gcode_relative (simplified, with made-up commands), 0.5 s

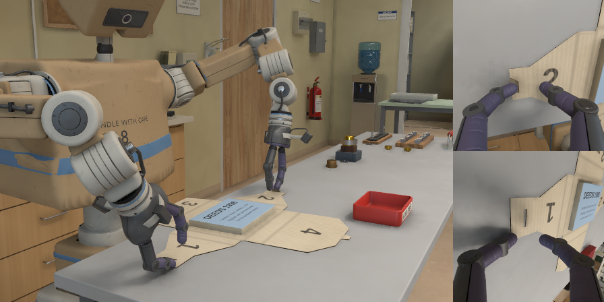R 392 -258 29, 0 67 -74, 0 74 67, 29, tips 0 -24 146, 0 22 146. L 369 220 27, 0 -24 -97, 0 -97 24, 30, tips 0 23 147, 0 -23 147. Base. Camera 826 -891 338, -46 87 -19, 88 47 0

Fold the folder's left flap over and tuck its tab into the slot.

T1 G91 G1 X0.0 Y0.5 Z0.1 A0.0 B0.0 C0.0 S33.9
T1 M100 (thumb) 0.0 1.2 -1.0
T2 G91 G1 X-0.1 Y13.9 Z-1.0 A-11.1 B-0.2 C0.0 S27.0
